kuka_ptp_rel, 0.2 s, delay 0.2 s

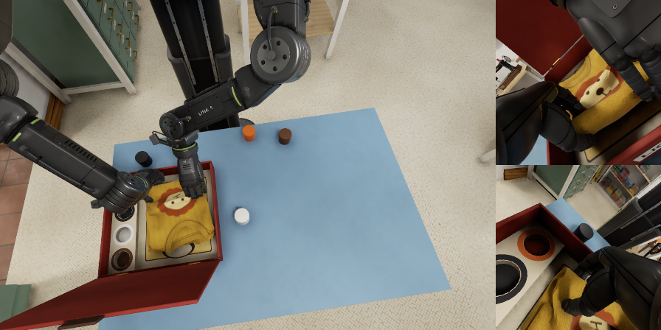R joints 62 22 -115 64 100 -67 -141, 411 -163 843, 17 0 -99, -98 -2 -17, 40, tips 13 13 105, 18 66 105, 3 66 105, -11 66 102, -23 68 92. L joints 52 4 -118 79 10 -70 116, 408 -42 844, 3 0 -100, -100 -2 -3, 40, tips 12 -13 104, 18 -66 105, 3 -66 105, -10 -66 102, -23 -68 92. Torso joints 927. Base. Camera 666 118 1529, -40 1 -91, 11 99 -4

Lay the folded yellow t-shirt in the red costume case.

R: PTP_REL {A1 0.34, A2 0.65, A3 -0.57, A4 1.33, A5 0.76, A6 0.32, A7 0.05}
R: GRIP(40.4)
L: PTP_REL {A1 -0.14, A2 0.31, A3 -0.09, A4 1.22, A5 -0.37, A6 -0.98, A7 0.34}
L: GRIP(40.1)
